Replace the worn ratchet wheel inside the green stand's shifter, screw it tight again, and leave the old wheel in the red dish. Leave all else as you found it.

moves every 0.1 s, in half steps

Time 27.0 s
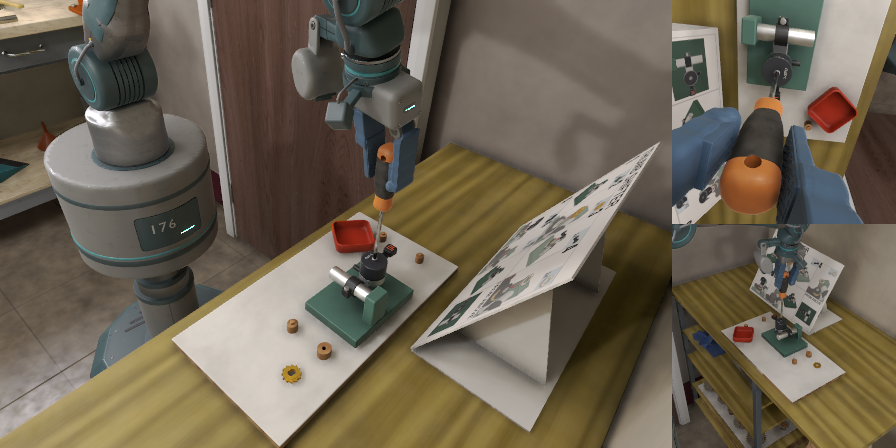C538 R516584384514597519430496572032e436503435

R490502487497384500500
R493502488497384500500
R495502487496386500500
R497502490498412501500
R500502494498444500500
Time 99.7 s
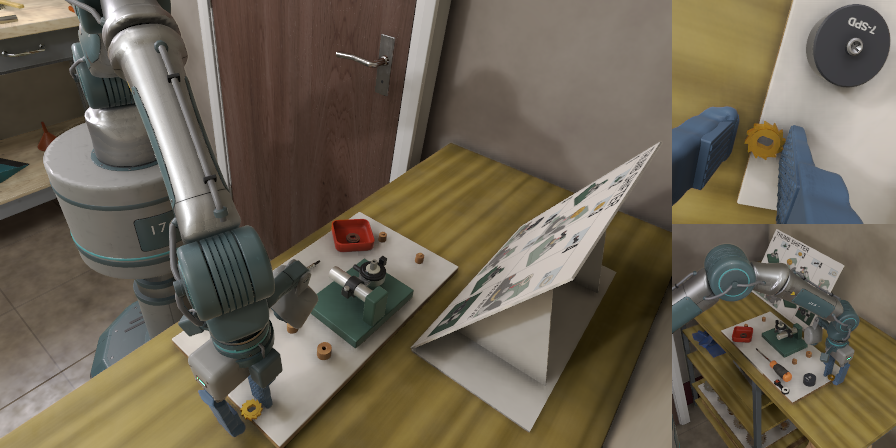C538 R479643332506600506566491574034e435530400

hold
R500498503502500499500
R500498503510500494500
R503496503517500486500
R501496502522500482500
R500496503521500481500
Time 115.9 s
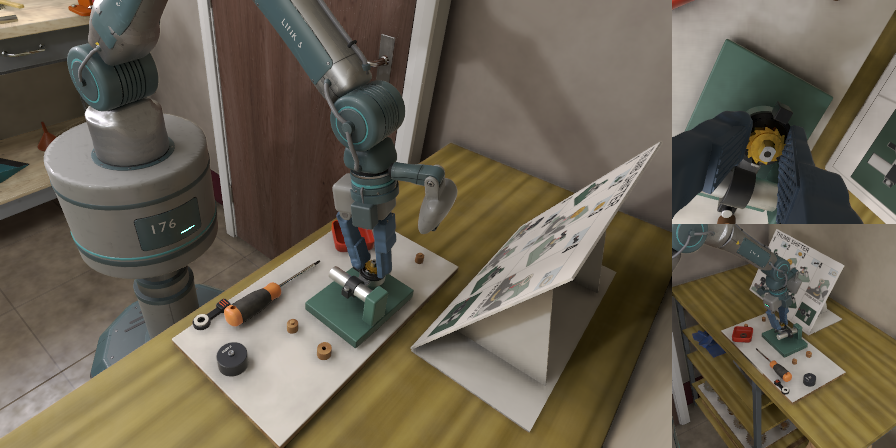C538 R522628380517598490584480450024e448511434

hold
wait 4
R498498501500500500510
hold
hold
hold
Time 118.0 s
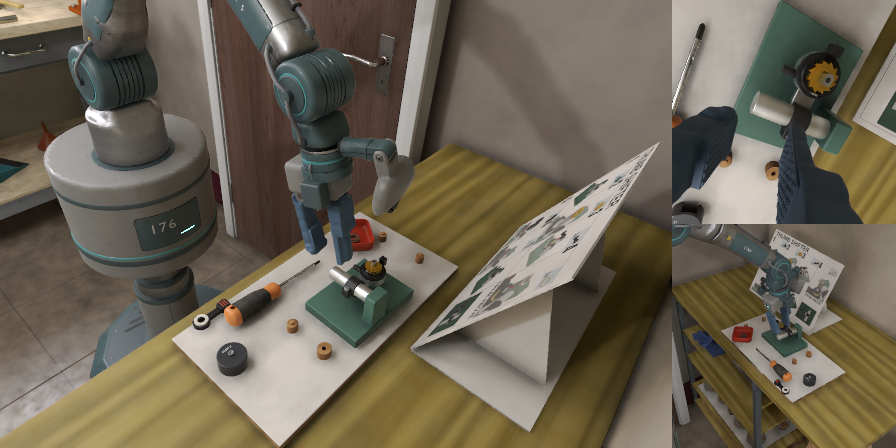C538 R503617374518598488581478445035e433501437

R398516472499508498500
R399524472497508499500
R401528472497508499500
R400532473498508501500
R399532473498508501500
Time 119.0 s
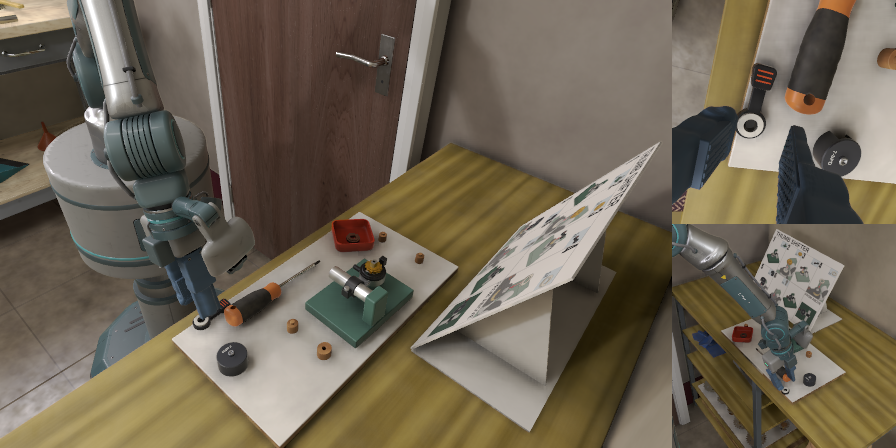C538 R456634361520596483572474436035e416499427

R494526502
hold
R500502503
hold
hold
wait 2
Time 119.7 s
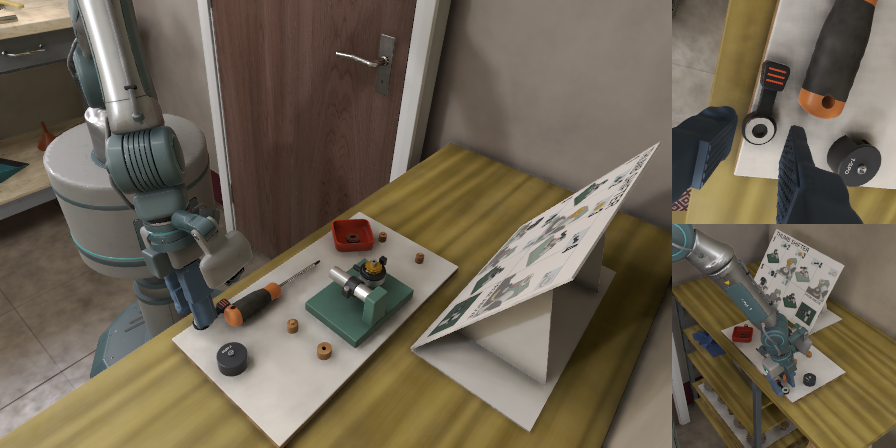C538 R455638361519597483572474436035e417501425

R502496503
hold
hold
hold
R498500501
R498504501
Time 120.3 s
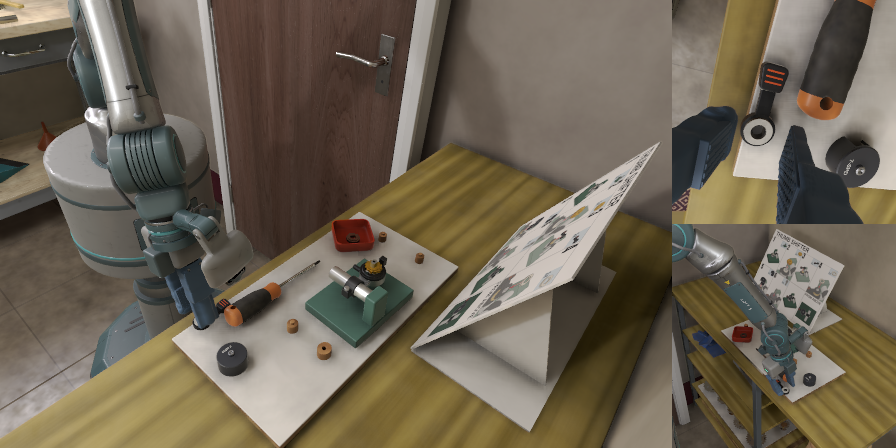C538 R456638361519597483572474436035e417501425

R500506503500498500500
R500506503500496500500
R500506503500496500500
R500506503
R500506503
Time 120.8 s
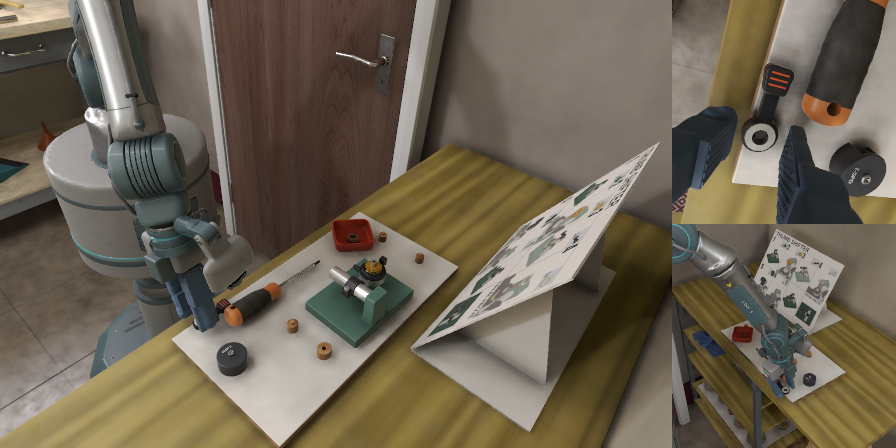C538 R456641361519597483574474438035e418502424

R498506504
R498506504
R497506502
R497506502
R498504504
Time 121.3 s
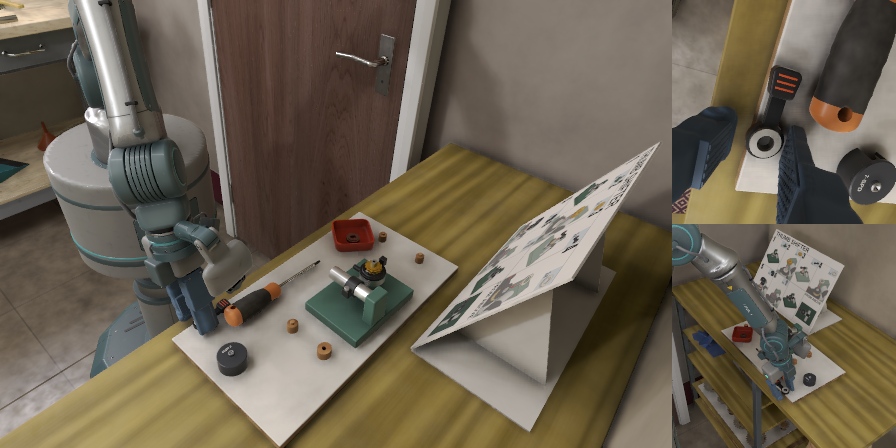C538 R455643362519597483574474437035e418503422

R500504503
R500504503
R500504503
R500498503
hold
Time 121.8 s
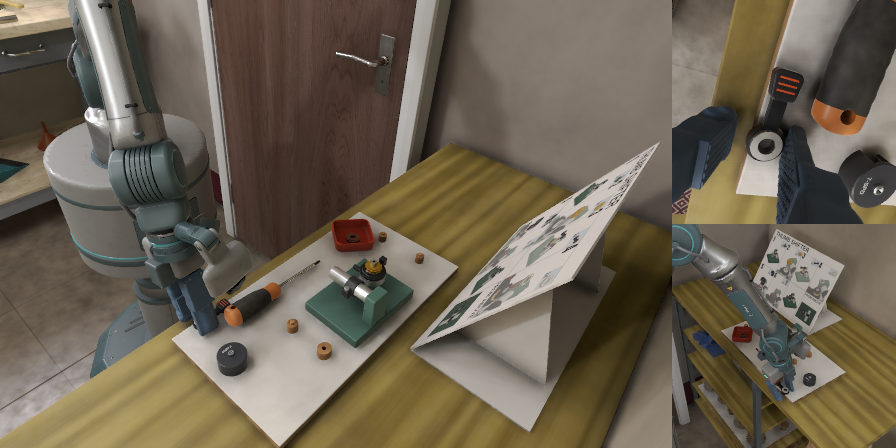C538 R455643362520597483574474437035e418503422

hold
hold
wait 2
R498498501500500500485
hold
hold
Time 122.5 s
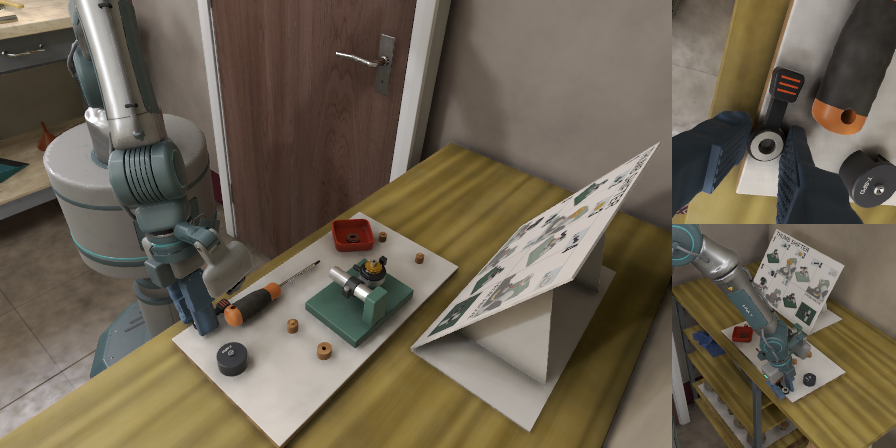C538 R455643362519597484574474437024e418503422

hold
hold
R500498503499500498493
R500498503499500498504
R500498503500500500500
hold
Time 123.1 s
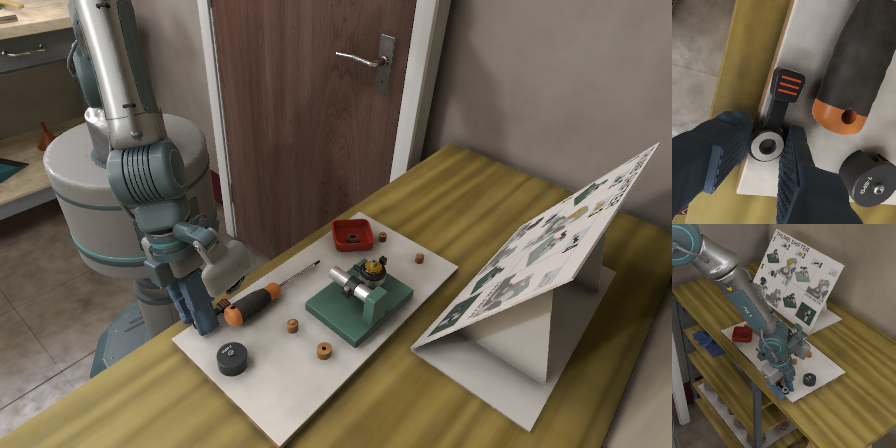C538 R455643362520597483574474438024e418503422

hold
hold
R500488503
R500476503
R500464503
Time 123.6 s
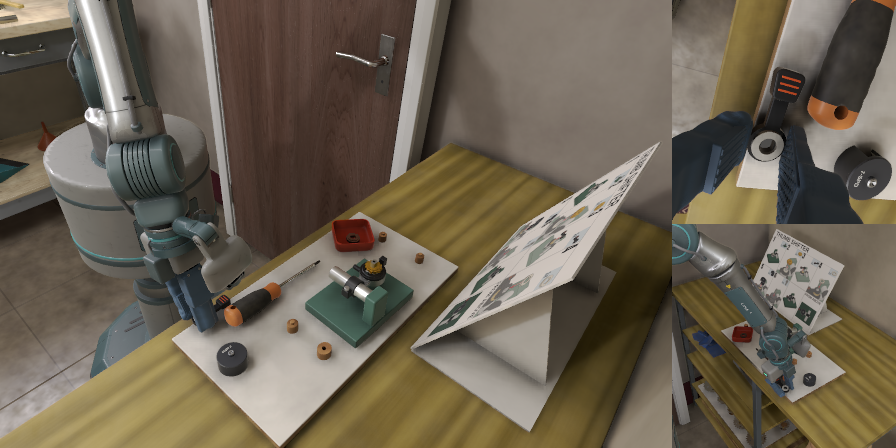C538 R455640362520597483574474438024e418502423

R501458502
R514452505
R529452509
R551458515
R567466521500502500500
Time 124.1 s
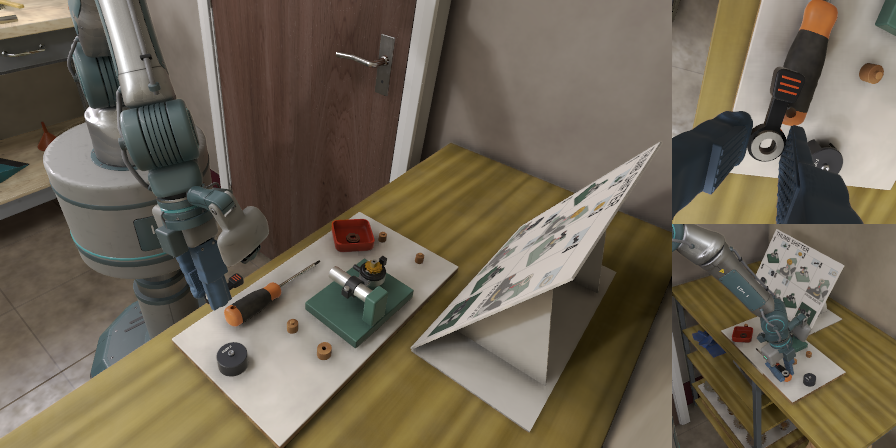C538 R463630364519597483574474437024e417498431

R575468522
R575468522
R575468521500502497500
R577470523
R577472522
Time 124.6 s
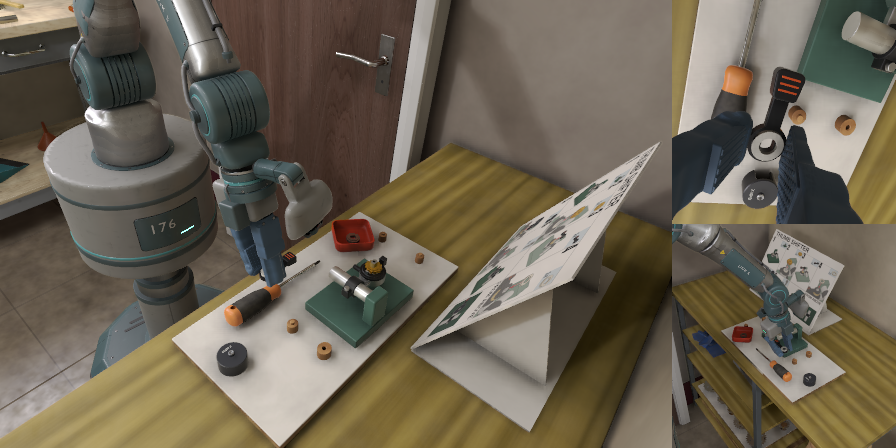C538 R483622369519597483572474436024e423498436

R577472522
R577476522500502500500
R578482524
R578490523
R578494523500502497500
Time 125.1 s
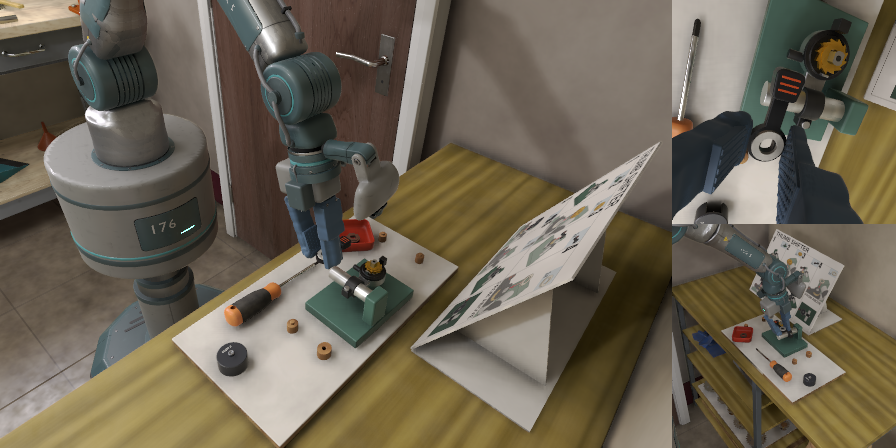C538 R504618374519597483572475435024e432500438

R578496523
R579498522
R567508521
R552516515499502498500
R527520509
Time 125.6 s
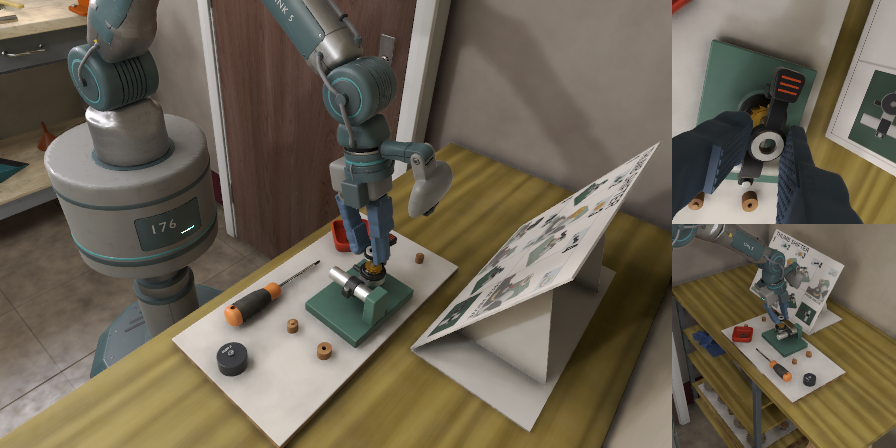C538 R521621379519597482570474434024e443506438

R508518504
R498510501
hold
R497498500
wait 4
R494498499
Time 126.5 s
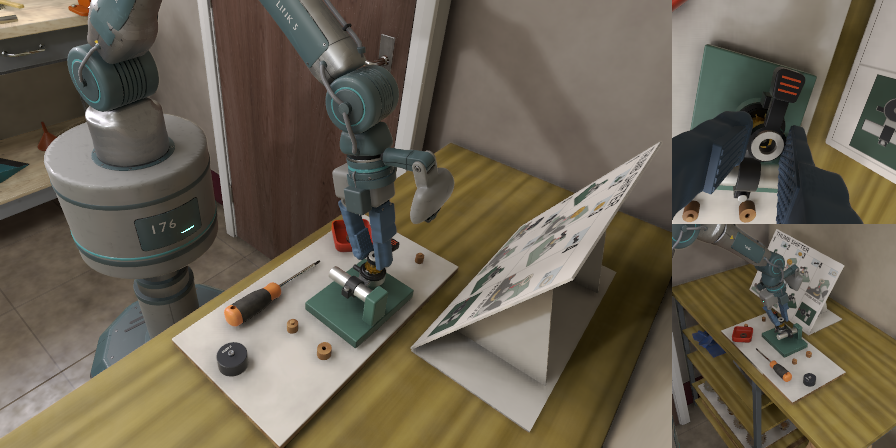C538 R522623379519596482570474434024e445507437

hold
R497496500
hold
hold
R498498501500498500500
R498498501500494500500
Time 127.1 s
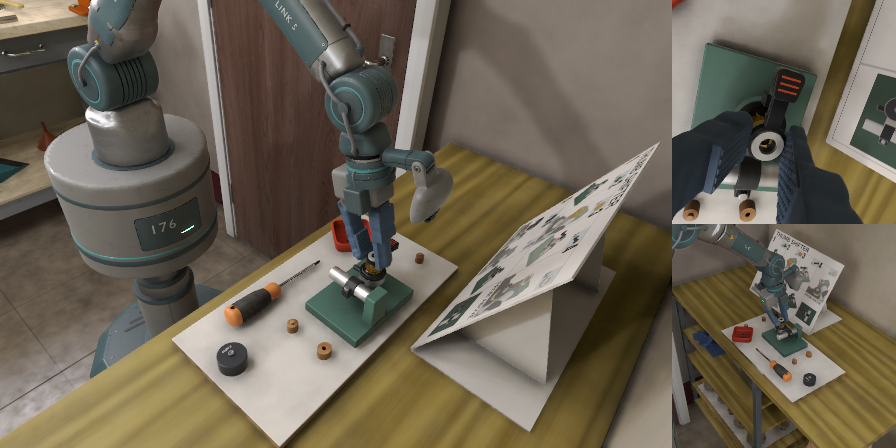C538 R522623379519596482571474434024e445507437

R498500501
R498502501
R498504501
R498506501
R498508501
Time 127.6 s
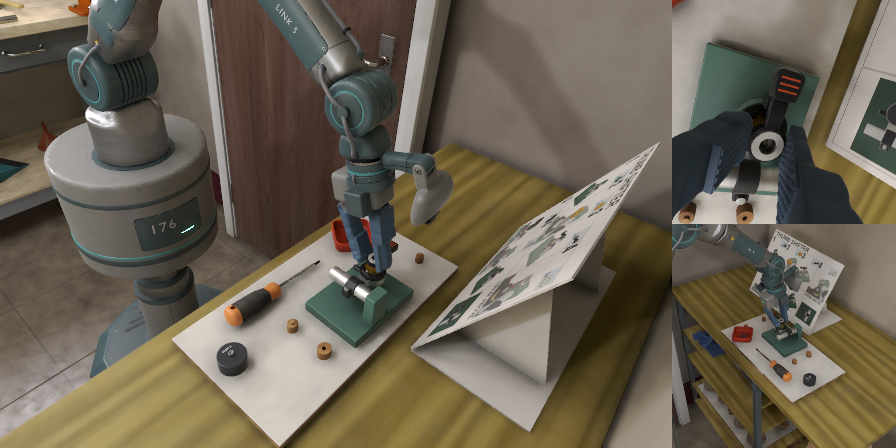C538 R522624379519597482572474436024e445508437

R498510501
R498508501
R498506501
R498506501
R498498501
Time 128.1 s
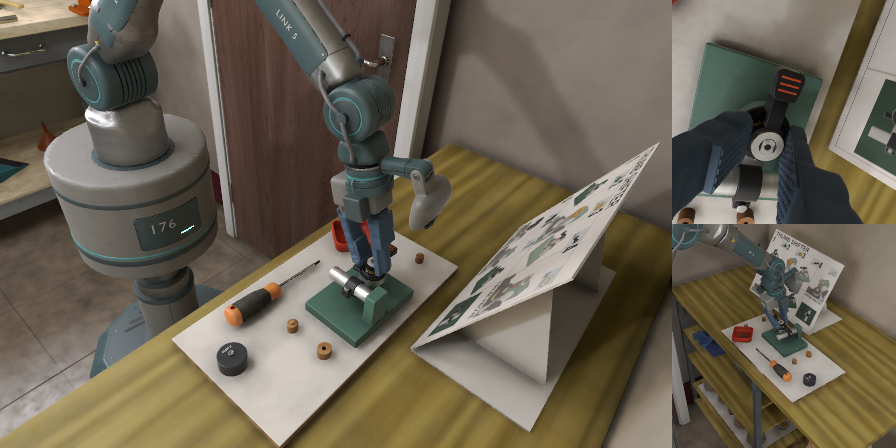C538 R522626379520596483572474436024e446509436

hold
hold
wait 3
R498498501500500500528
hold
hold
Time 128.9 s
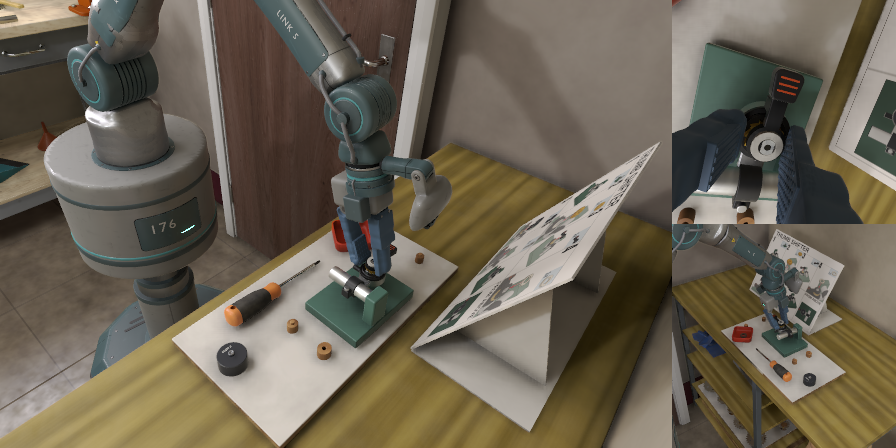C538 R522626379519597483572474436029e446509436

hold
hold
R498496501
R500496500
R499488498
R499478498
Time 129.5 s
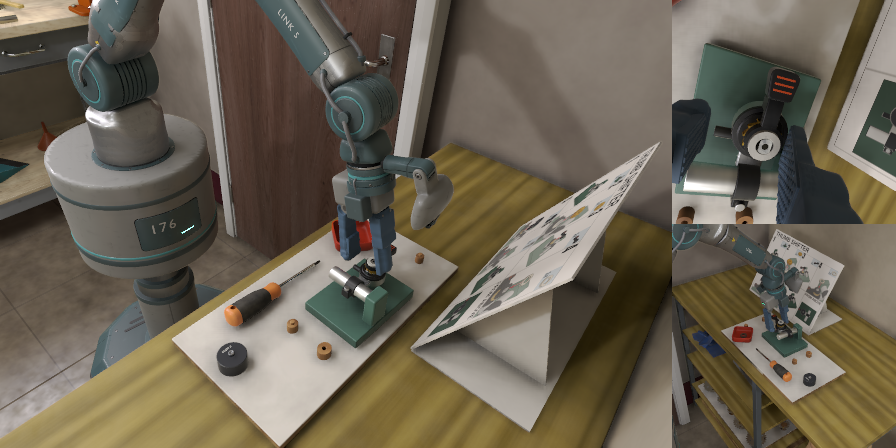C538 R522625379519597483572474436052e446509436

R492462496
R483454491501500502500
R458464471505500504500
R435484451508500507500
R418498439509502508500
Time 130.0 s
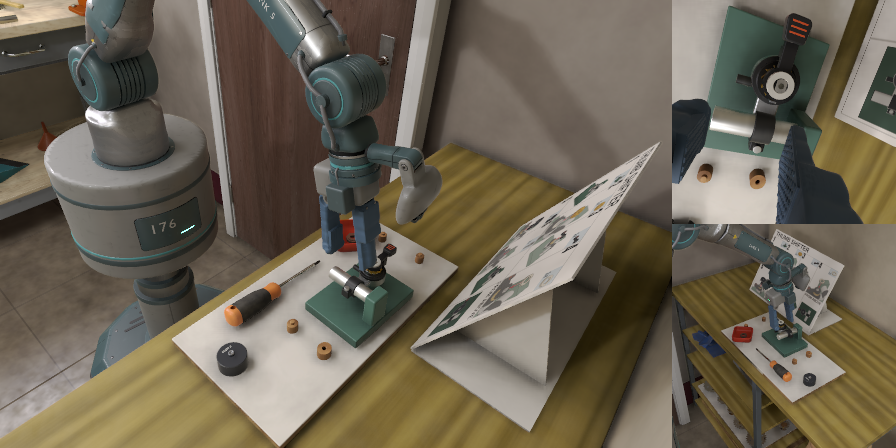C538 R512618372516598486573479435052e440506435

R414504438509502511500
R414510440509502511500
R417520441508500509500
R418528441508500509500
R417530441506502511500
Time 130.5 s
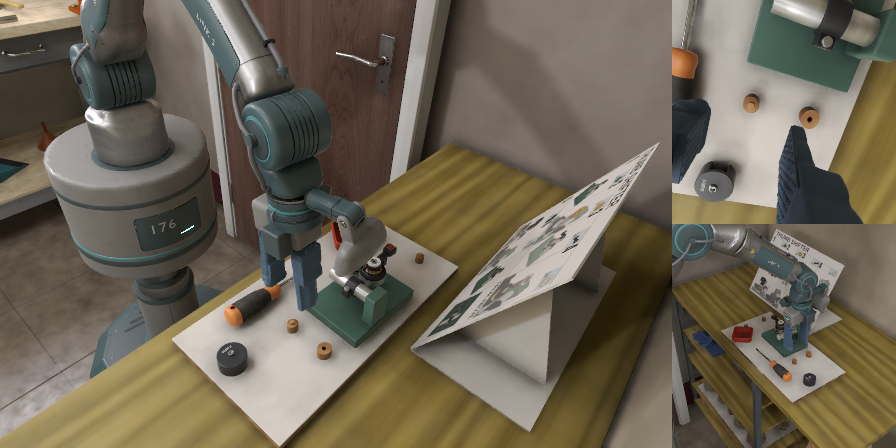C538 R490623356508600494574490433052e435508424

R420532442506502510500
R423530444506502510500
R431530451507502508500
R443524460505500506500
R463522477503500506500
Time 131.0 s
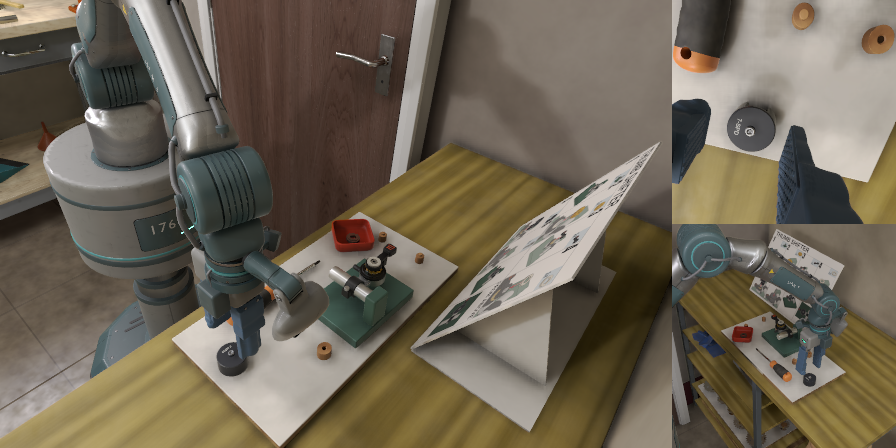C538 R473631343501600501573500432052e431515413

R483520491
R497512500
R500502503
hold
hold
hold
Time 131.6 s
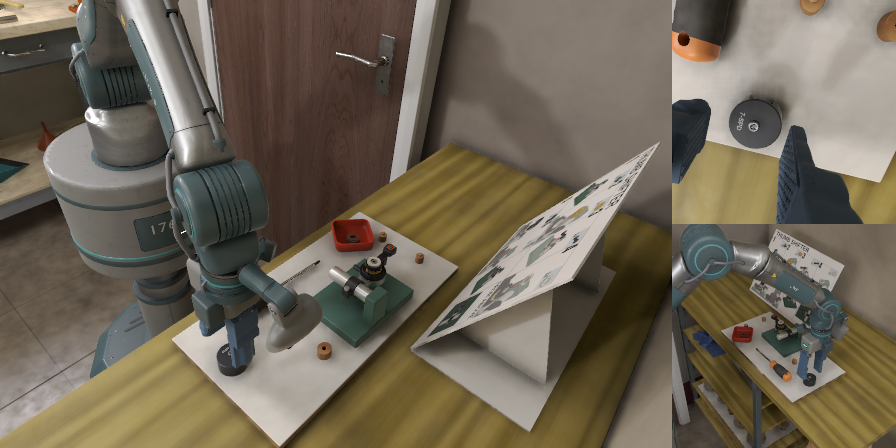C538 R472633342500600500573500432052e431516411

hold
hold
R501498504
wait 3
R501504501
R501514501500498500500
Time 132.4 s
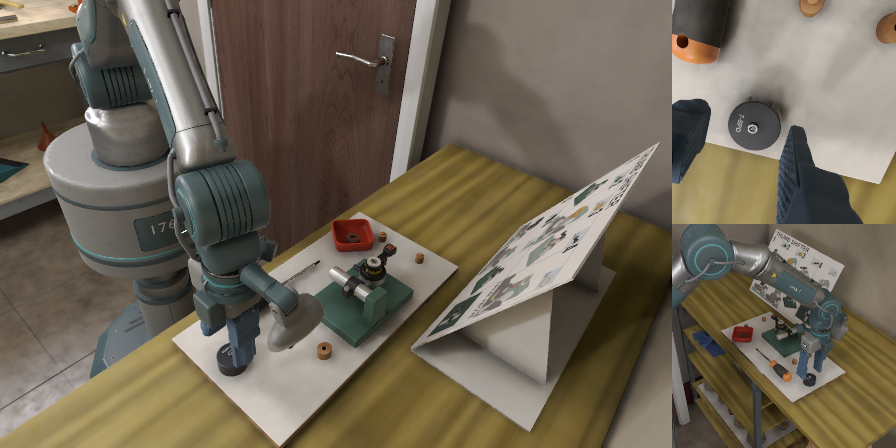C538 R472634343500600500573500432052e431517411

R499528501500496500500
R497534503
R496530504
R497520505
hold
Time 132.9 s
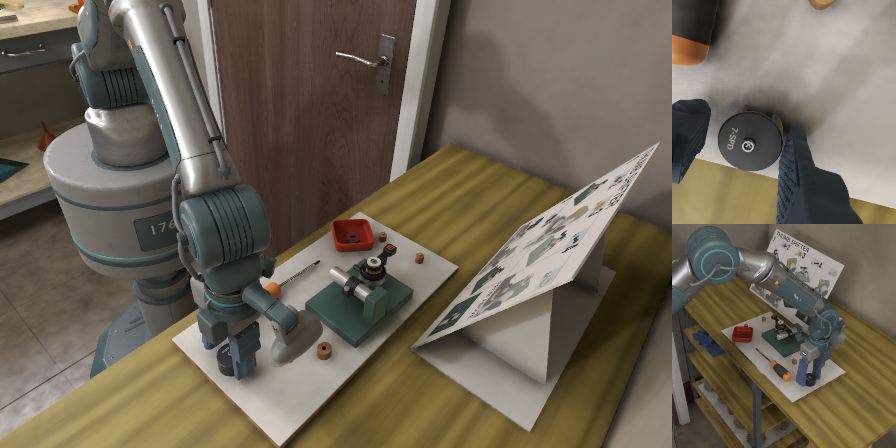C538 R472642343500600501574501433052e433520408

hold
hold
R499498501
hold
hold
R499498501
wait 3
R500496503499500499486
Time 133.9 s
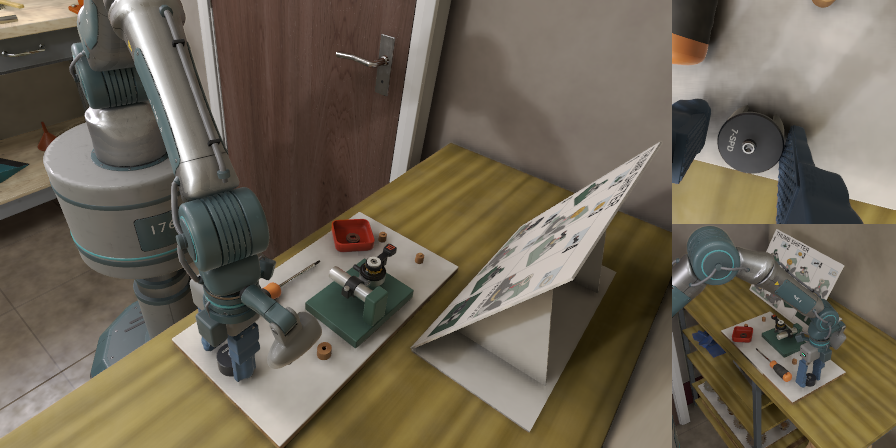C538 R472642343500600500574500433052e433520408

hold
R497498503500500500500
hold
hold
hold
